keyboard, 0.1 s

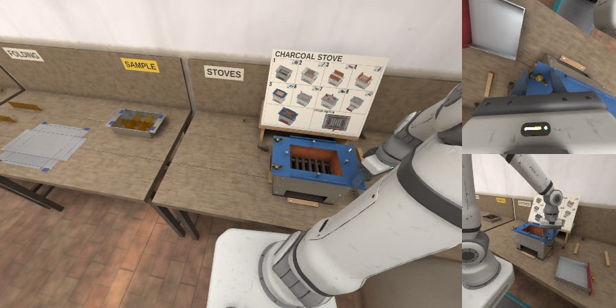R 430 500 288, 0 100 0, -94 0 -35, 44. Base. Camera 674, 0 78 62, 100 0 0

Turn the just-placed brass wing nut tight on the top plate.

> a1 q4
